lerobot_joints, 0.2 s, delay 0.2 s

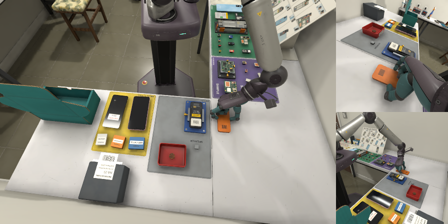R joints -44 61 -12 72 -30 68 160, 571 218 -1, 34 -6 -94, -17 -98 0, 28, tips 16 17 107, 16 76 108, 7 44 68, -10 40 61, -21 39 55. Torso joints 637. Base. Camera 827 -23 609, -46 2 -89, 7 100 -1
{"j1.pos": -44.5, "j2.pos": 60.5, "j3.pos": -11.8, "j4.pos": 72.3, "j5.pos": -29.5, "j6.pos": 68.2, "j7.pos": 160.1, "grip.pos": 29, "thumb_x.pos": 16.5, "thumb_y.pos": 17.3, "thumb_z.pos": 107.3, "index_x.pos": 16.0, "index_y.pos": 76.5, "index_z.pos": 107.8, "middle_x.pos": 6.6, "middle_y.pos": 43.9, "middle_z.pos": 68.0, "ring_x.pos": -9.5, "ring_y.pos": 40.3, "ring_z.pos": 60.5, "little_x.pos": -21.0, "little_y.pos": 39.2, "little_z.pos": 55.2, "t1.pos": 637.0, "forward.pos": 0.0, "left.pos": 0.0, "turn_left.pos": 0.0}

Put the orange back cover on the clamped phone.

{"j1.pos": -44.6, "j2.pos": 58.8, "j3.pos": -11.9, "j4.pos": 72.9, "j5.pos": -29.5, "j6.pos": 69.0, "j7.pos": 159.4, "grip.pos": 13, "thumb_x.pos": 16.4, "thumb_y.pos": 28.3, "thumb_z.pos": 104.5, "index_x.pos": 18.0, "index_y.pos": 65.8, "index_z.pos": 104.8, "middle_x.pos": 6.6, "middle_y.pos": 43.9, "middle_z.pos": 64.1, "ring_x.pos": -9.5, "ring_y.pos": 41.3, "ring_z.pos": 57.7, "little_x.pos": -21.0, "little_y.pos": 40.2, "little_z.pos": 52.5, "t1.pos": 637.1, "forward.pos": 0.0, "left.pos": 0.0, "turn_left.pos": 0.0}
